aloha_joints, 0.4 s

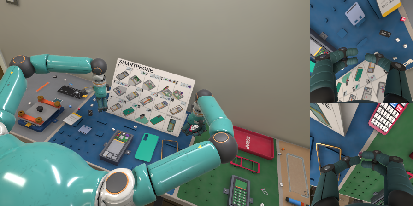R joints 123 81 -100 82 108 -79 82, 576 -372 63, 1 1 -100, 53 -85 0, 1, tips 0 -10 129, 12 9 131, -12 7 129. L joints 124 54 -81 95 104 -90 -68, 517 87 109, -1 2 -100, 72 70 1, 14, tips 0 16 129, 12 -15 131, -12 -15 130. Torso joints 377. Base. Camera -211 -378 881, 74 20 -65, 33 -94 9
[2.172, 0.940, -1.411, 1.655, 1.815, -1.579, -1.182, 0.11, 0.000, 0.016, 0.129, 0.012, -0.015, 0.131, -0.012, -0.015, 0.130, 2.140, 1.410, -1.743, 1.439, 1.879, -1.376, 1.436, 0.01, 0.000, -0.010, 0.129, 0.012, 0.009, 0.131, -0.012, 0.007, 0.129, 0.377, 0.000, 0.000, 0.000]

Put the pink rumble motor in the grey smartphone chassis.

[2.172, 0.941, -1.411, 1.655, 1.815, -1.579, -1.182, 0.11, 0.000, 0.016, 0.129, 0.012, -0.015, 0.131, -0.012, -0.015, 0.130, 2.215, 1.417, -1.753, 1.420, 1.904, -1.447, 1.425, 0.00, 0.000, -0.008, 0.127, 0.012, 0.005, 0.129, -0.012, 0.006, 0.129, 0.377, 0.000, 0.000, 0.000]
